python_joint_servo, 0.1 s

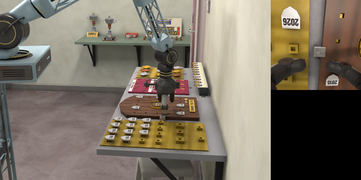R joints 2 55 16 102 -24 25 -50, 712 132 46, 1 5 -100, 18 98 5, 38, tips 0 -32 158, 30 122 159, 0 30 160, -30 121 160. Torso joints 588. Base. Camera 469 -1408 651, 6 95 -30, 100 -7 0
arm.servo_j([0.029, 0.958, 0.274, 1.776, -0.419, 0.438, -0.877])
arm.gripper.move(0.038)
arm.move_thumb(0.000, -0.032, 0.158)
arm.move_index(0.030, 0.122, 0.159)
arm.move_middle(0.000, 0.030, 0.160)
arm.move_ring(-0.030, 0.121, 0.160)
torso.move(0.588)
base.move(0.000, 0.000, 0.000)

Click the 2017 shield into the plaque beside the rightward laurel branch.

arm.servo_j([0.093, 0.923, 0.261, 1.878, -0.440, 0.380, -0.910])
arm.move_index(0.030, 0.126, 0.156)
arm.move_middle(0.000, 0.030, 0.161)
arm.move_ring(-0.030, 0.126, 0.156)
